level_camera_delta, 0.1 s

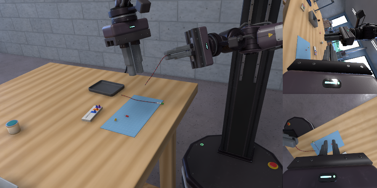R -30 221 541, 14 97 -19, -74 -2 -67, 14. L 64 207 599, -93 3 -37, -17 -91 37, 2. Camera 390, -3 48 88, 100 7 0

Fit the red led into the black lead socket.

R483532506506484507500 L500500500500500500498
